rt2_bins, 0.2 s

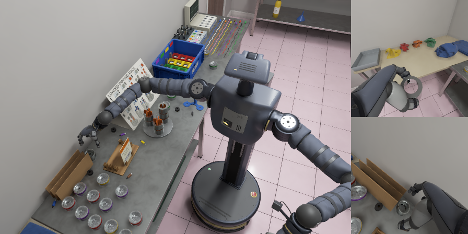R 556 -627 174, 19 2 -98, 41 -91 6, 80, tips 15 -1 125, 24 94 126, 7 95 126, -10 40 66, -21 39 59. L 579 330 311, 9 -48 -87, -98 -20 1, 56, tips 15 -11 125, 23 -83 125, 6 -82 125, -10 -43 56, -22 -41 51. Base. Camera 942 285 1305, -53 -42 -74, -58 81 -4

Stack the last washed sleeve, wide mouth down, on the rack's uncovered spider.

0 129 103 107 133 125 102 41 128 128 128 128 128 128 128 128 128 128 128 128 128 128 128 128 128 128 128 128 128 144 128 128 128 128 128 128 128 128 128 128 128 128 128 128 128 128 128 128
